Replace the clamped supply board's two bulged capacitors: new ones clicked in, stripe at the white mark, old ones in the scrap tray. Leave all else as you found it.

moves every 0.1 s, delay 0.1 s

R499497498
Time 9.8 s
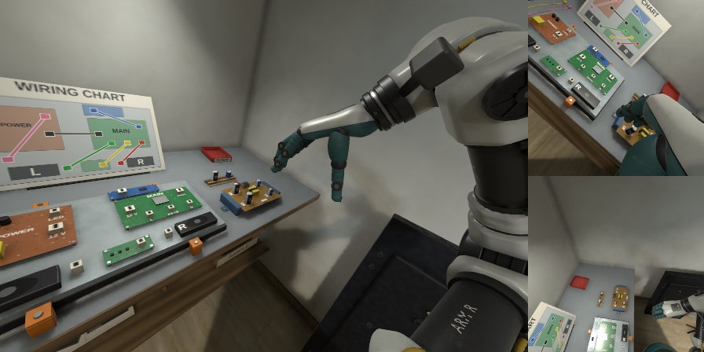C525 R528531318500600500418500557096t515488623i521606624m504606625r487607622l472604602e607536294 E444516

R499495498e499502505
R500492497e499499505
R501486497e500494507
R501480497501500500500e500489509
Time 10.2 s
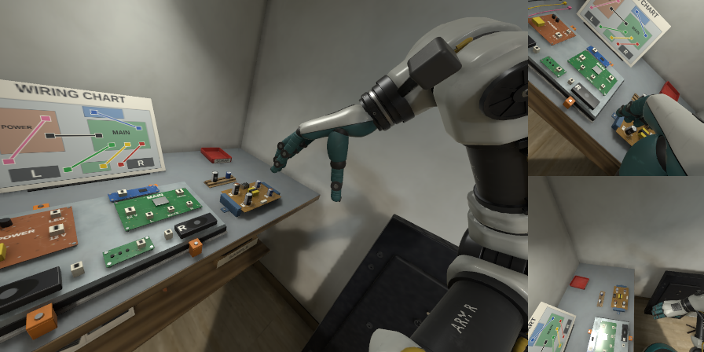C525 R527531318500600500418500557096t515488623i521606624m504606625r487607622l472604602e606536295 E444516

R500475497e500483510
R500471497e503474504
R499467497500500500500e507463491
R499465498e508459487
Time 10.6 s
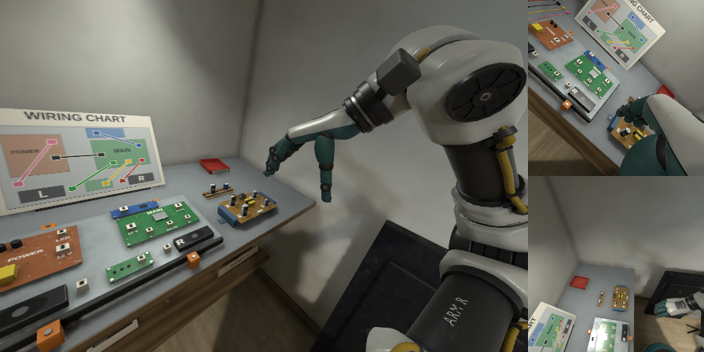C523 R521533322500600501417500556096t515488623i521606624m504606625r487607622l472604602e602536298 E444516

R499467497e506464494
R498469498e504470500
R498471499e502474505
R498472499e502475506
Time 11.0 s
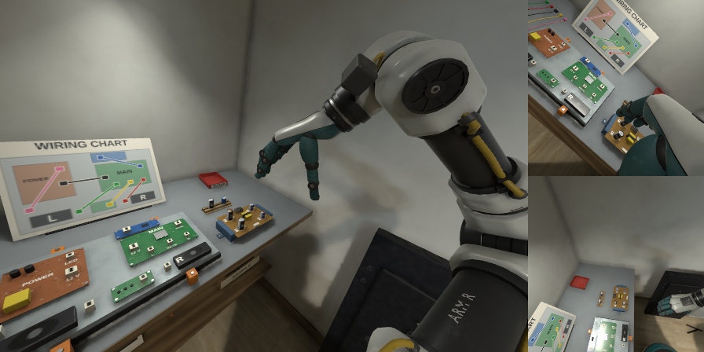C522 R516534325500600501417500556096t515488623i521606624m504606625r487607622l472604602e599536299 E444516

R498473499e502476506
R498472499e503473502
R497472499e503472500
R497471498e503471499
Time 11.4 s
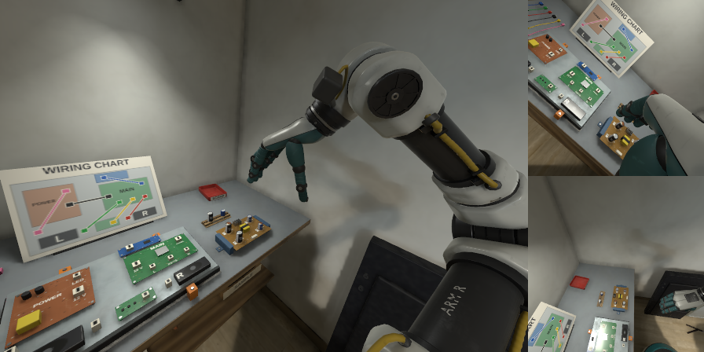C520 R511536329500600501417500556096t515488623i521606624m504606625r487607622l472604602e595536302 E444516

R498472498e502473502
R498472499e502475503
R497473500e501475504
R497474500e501476504
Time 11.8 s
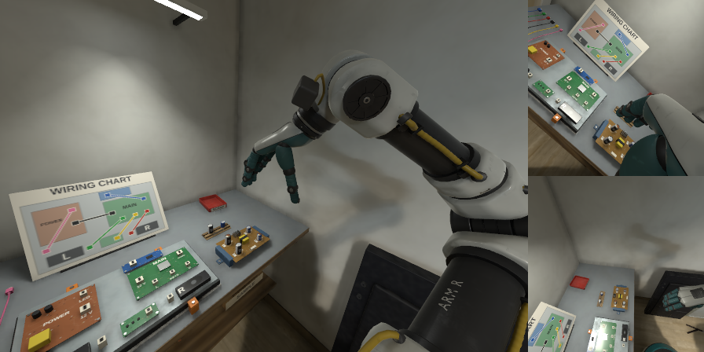C519 R506537332500600501417500555096t515488623i521606624m504606625r487607622l472604602e592533303 E444516

R497473499e502473500
R497473499e501475502
R497473499e501474501
R497475500e500477504
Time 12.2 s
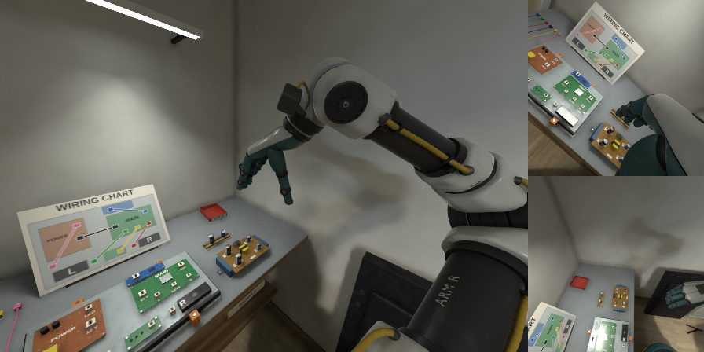C518 R502538334500600501417500555096t515488623i521606624m504606625r487607622l472604602e589533304 E444516

R497476500e500479505
R496476500e500479505
R496477499e500482508
R497480499e498492518
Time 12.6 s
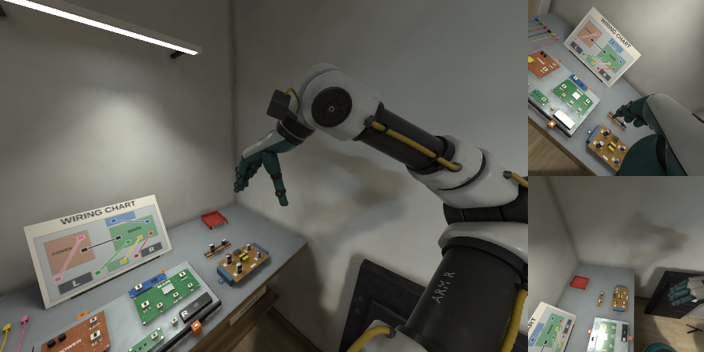C517 R500539336500600501417500555096t515488623i521606624m504606625r487607622l472604602e587532305 E444516

R497485499e497501522
R497491500499500500500e497503517
Re498502508
hold
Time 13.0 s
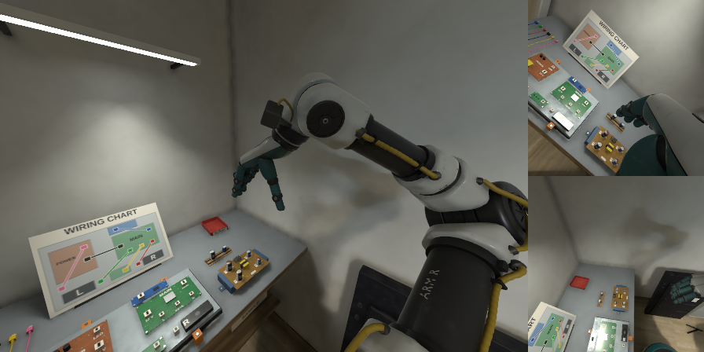C517 R498541337500600500417500555096t515488623i521606624m504606625r487607622l472604602e585536310 E444516

hold
hold
hold
hold
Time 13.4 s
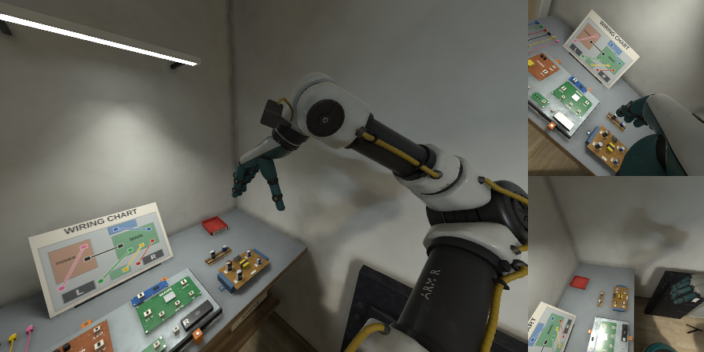C517 R498541337500600500417500555096t515488623i521606624m504606625r487607622l472604602e586535310 E444516

R497497500 B502495499
B505487496
B509476493
B512467491
B516458489
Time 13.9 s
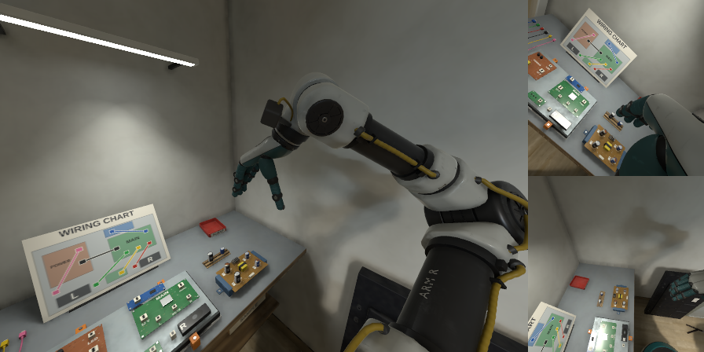C517 R498541338500600500417500555096t515488623i521606624m504606625r487607622l472604602e586536313 E444516

B518452487
B520446485
B521442484
B522440483
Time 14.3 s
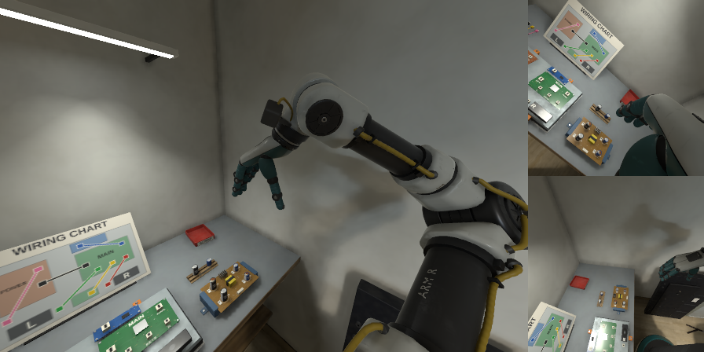C517 R498541338500600500417500555096t515488623i521606624m504606625r487607622l472604602e587535314 E444516

B523439483
B522440484
B521442484
B519448486
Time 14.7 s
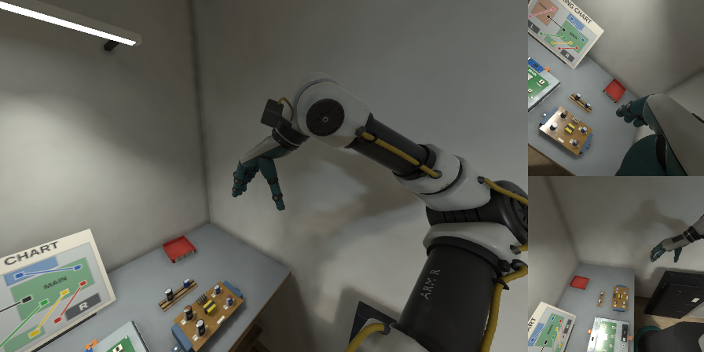C517 R498541337500600500417500555096t515488623i521606624m504606625r487607622l472604602e587535312 E444516

B518453487
B515461489
B512469491
B508479494
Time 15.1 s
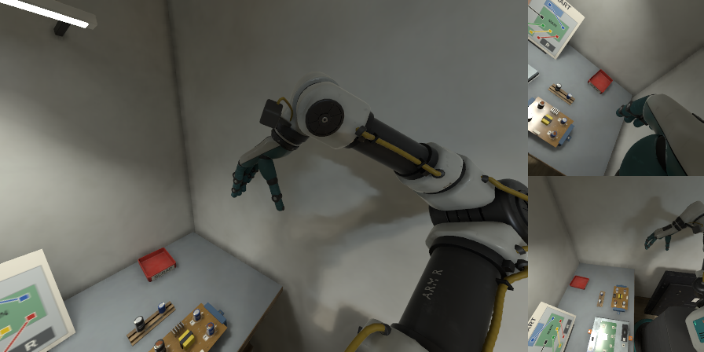C517 R498542336500600500417500555096t515488623i521606624m504606625r487607622l472604602e585534308 E444516

B504489497
hold
hold
hold
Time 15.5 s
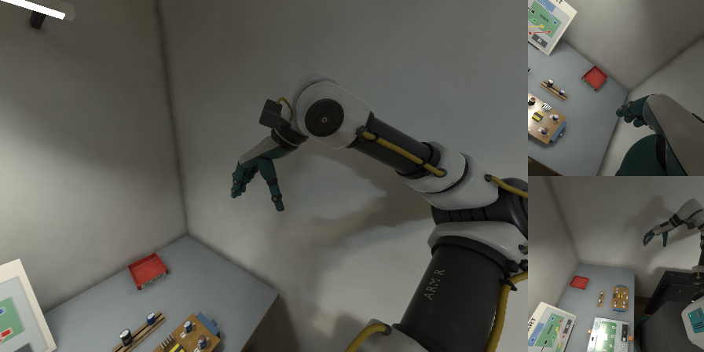C517 R498541336500600500417500555096t515488623i521606624m504606625r487607622l472604602e586533307 E444516

hold
hold
hold
hold
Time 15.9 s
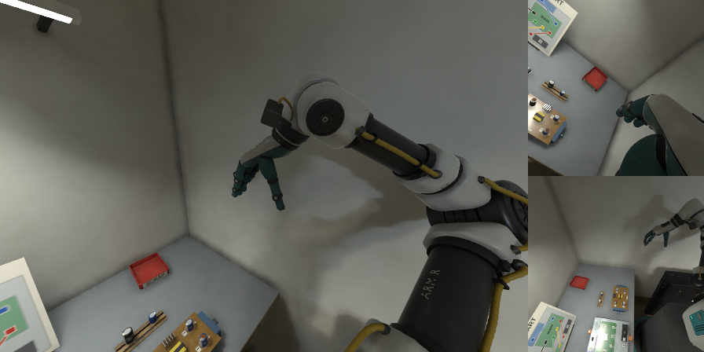C517 R498541337500600500417500555096t515488623i521606624m504606625r487607622l472604602e586535311 E444516

hold
hold
E510510
E536533
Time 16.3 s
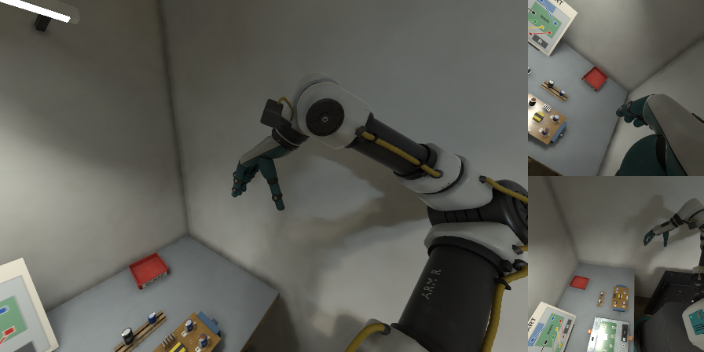C517 R498541337500600500417500555096t515488623i521606624m504606625r487607622l472604602e586535310 E444516

E568563
E596588
E604596
E591584
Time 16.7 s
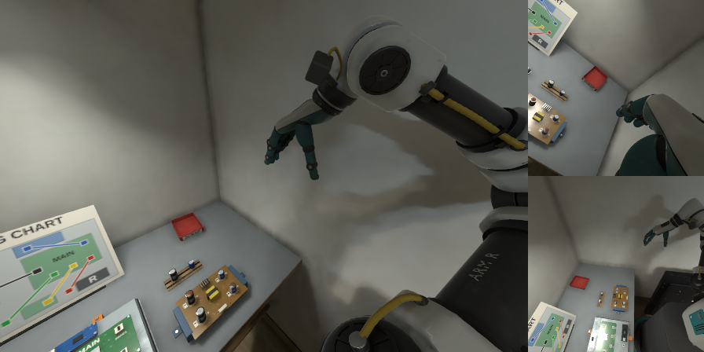C529 R522536336500600500431500572096t515488623i521606624m504606625r487607622l472604602e602530290 E456528

E560555
hold
hold
hold
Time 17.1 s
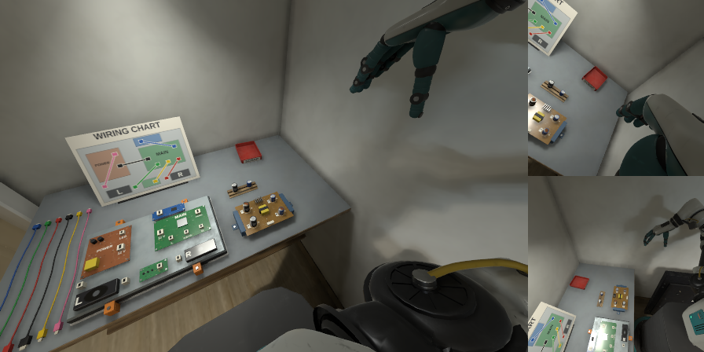C545 R556529326500600500457500590096t515488623i521606624m504606625r487607622l472604602e617523258 E475545

hold
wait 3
Rr500499500
Ri501500500m501500500r500480501l501492504
Ri502500500m502500500r501448487l503463506
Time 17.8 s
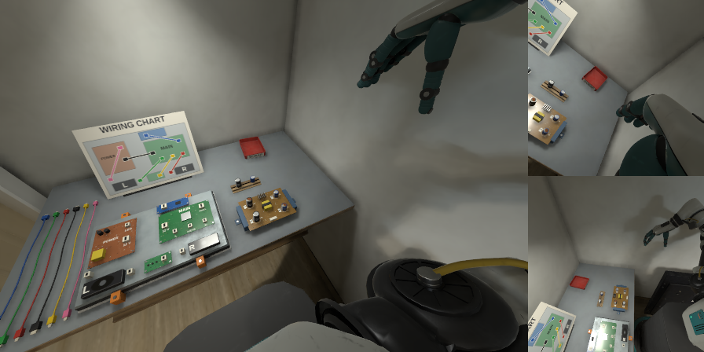C546 R557529326500600500457500591096t515488623i521606624m504606625r487602622l472603603e617523257 E475545

Rr502437457l507439486
Ri502500500r502457447l506445457
Rr502485460l505473453
Rr501498486
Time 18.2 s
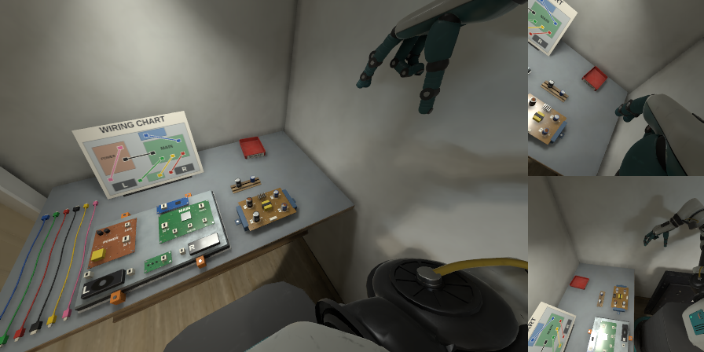C546 R557529326500600500458500591096t515488623i524605624m506606625r490540572l479538570e617523257 E475545

Rr500500498l500501493
Rr500500498l500500498 B500501499
Rr500501497l500500498 B499508493
Rl500500498 B498520483
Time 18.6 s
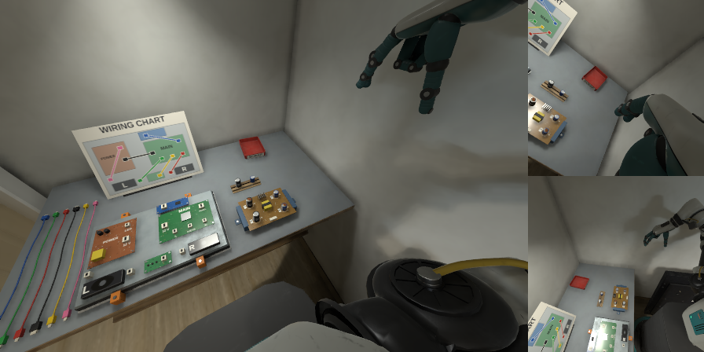C546 R556529326500600500457500591096t515488623i524605624m506606625r490540568l479539561e617522256 E475545

B497529475
Rr500500499 B498527477
B499516486
hold
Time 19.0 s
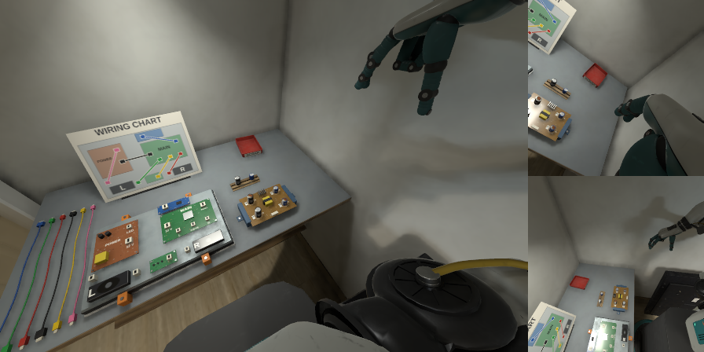C545 R557528326501600501458500591096t515488623i524605624m506606625r490540566l479539560e620522259 E475545

hold
hold
hold
hold
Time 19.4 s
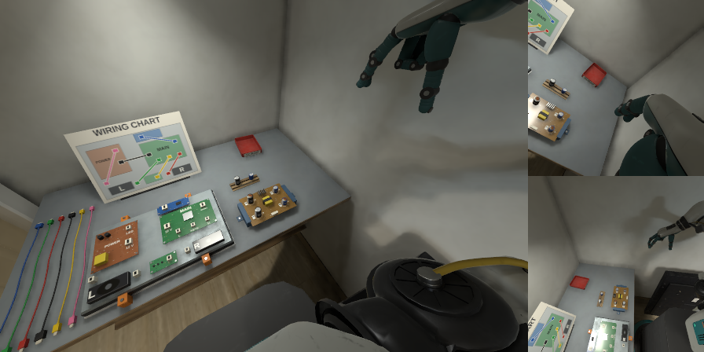C546 R557529326499600499457500590096t515488623i524605624m506606625r490540566l479539560e616523257 E475545

hold
hold
hold
hold
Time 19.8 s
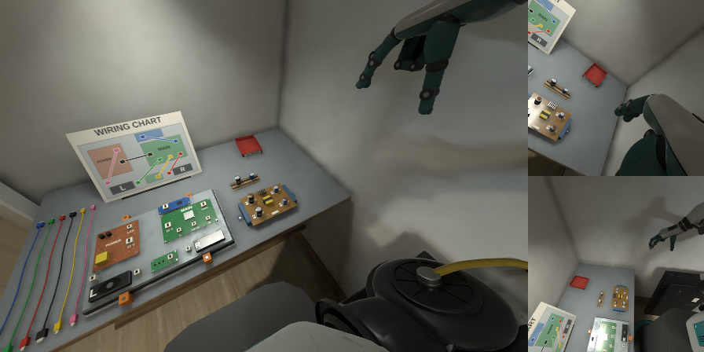C546 R557529326500600500458500591096t515488623i524605624m506606625r490540566l479539560e618523258 E475545

hold
hold
hold
R495498501
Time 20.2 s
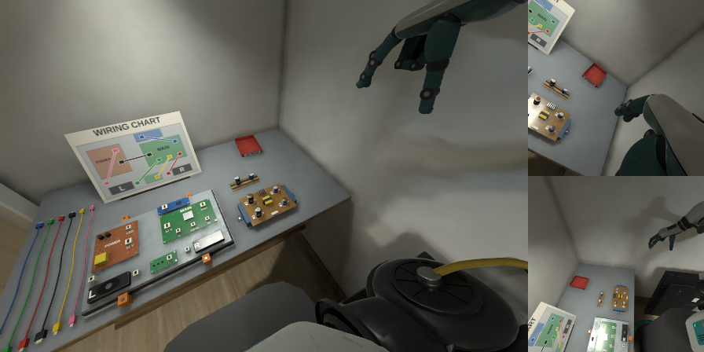C546 R557529326500600500457500591096t515488623i524605624m506606625r490540566l479539560e617523257 E475545

R495500506500498499500
R495503511501497499500
R493505516501495499500
R491508520502494499500
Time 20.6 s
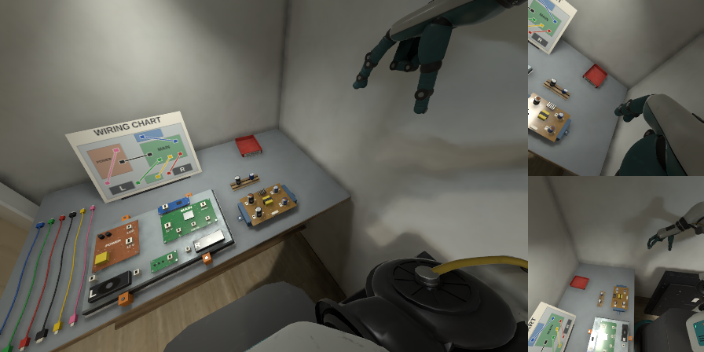C546 R556531329501600501454500589096t515488623i524605624m506606625r490540566l479539560e618524261 E475545

R489511523502492498500
R487514526503491498500
R485517529504490498500
R483520532504489498500
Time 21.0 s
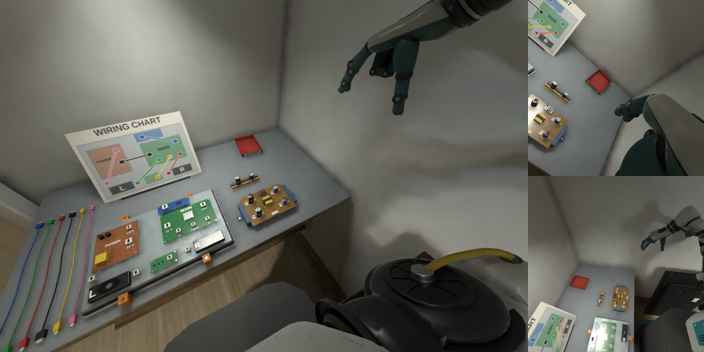C546 R553536337502600503446498584096t515488623i524605624m506606625r490540566l479539560e617528269 E475545

R481525534504489498500
R479528534504489498500e492533535
R476532534505488500500e490545542
R475535534505488500500e487548537
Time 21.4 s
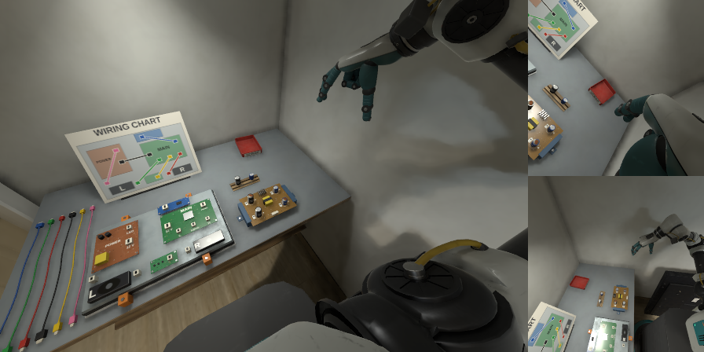C546 R546548351503599510433495574096t515488623i524605624m506606625r490540566l479539560e615542286 E475545

R475539533505489500500e485550532
R474542530506490501500e482549528
R473545527506490501500e482552522
R473548524506491502500
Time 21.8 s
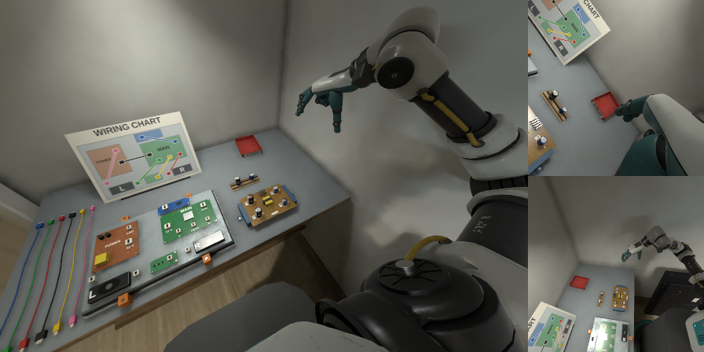C546 R538562361500599516424490564096t515488623i524605624m506606625r490540566l479539560e610556295 E475545

R474548521505492502500
R475550517505493502500
R476551512505494502500
R477551508505495501500
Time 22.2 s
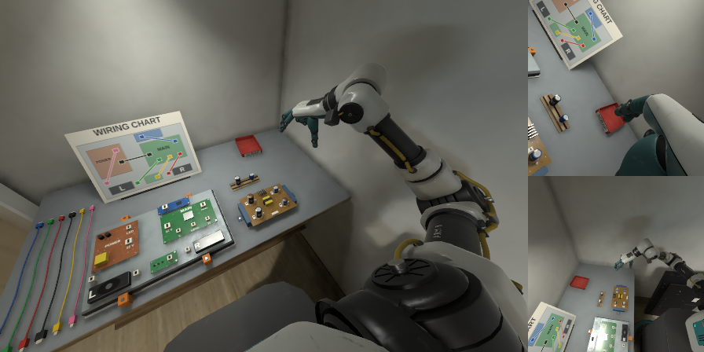C546 R528584369495597522418484554096t515488623i524605624m506606625r490540566l479539560e600583300 E475545

R479549505504497501500
R481546502504498501500
R483544499503498501500
R485541496503499500500
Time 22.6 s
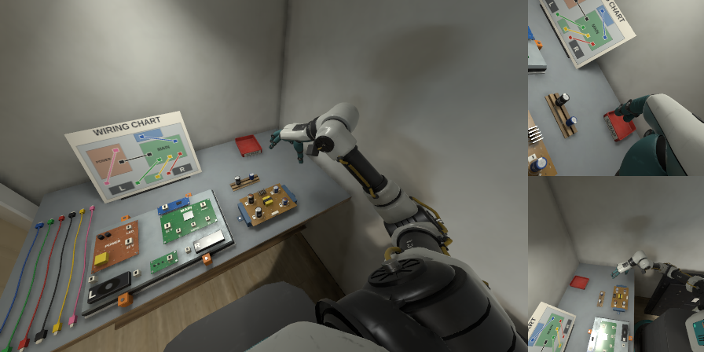C546 R521602371493596526416480550096t515488623i524605624m506606625r490540566l479539560e590602296 E475545

R487538494502499500500
R489534493502500500500
R491530493502500500500
R492525493
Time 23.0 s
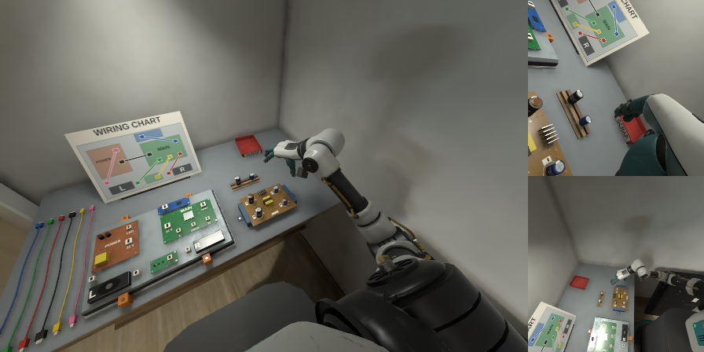C546 R517615369492596528416479549096t515488623i524605624m506606625r490540566l479539560e584611291 E475545

R493521493
R495516494501501499500
R496511496
R497506497
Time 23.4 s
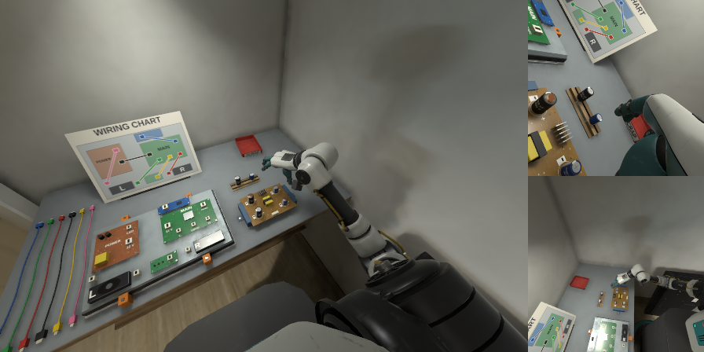C546 R515623367493595530416478549096t515488623i524605624m506606625r490540566l479539560e578619284 E475545

hold
hold
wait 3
R498497499
hold
